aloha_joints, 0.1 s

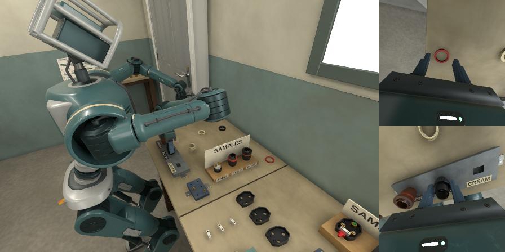R joints 97 11 -111 122 -94 70 -64, 278 -2 53, -1 0 -100, -11 -99 0, 39. L joints 99 50 -120 100 -88 67 -135, 463 265 33, 0 0 -100, -5 -100 0, 54. Torso joints 340. Base. Camera 103 -684 598, 33 79 -53, 90 -43 -8
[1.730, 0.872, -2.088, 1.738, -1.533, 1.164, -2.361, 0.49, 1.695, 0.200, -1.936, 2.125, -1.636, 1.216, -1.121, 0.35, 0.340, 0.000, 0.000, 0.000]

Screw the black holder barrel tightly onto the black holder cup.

[1.730, 0.871, -2.088, 1.737, -1.532, 1.165, -2.361, 0.49, 1.694, 0.203, -1.935, 2.129, -1.648, 1.218, -0.653, 0.31, 0.340, 0.000, 0.000, 0.000]
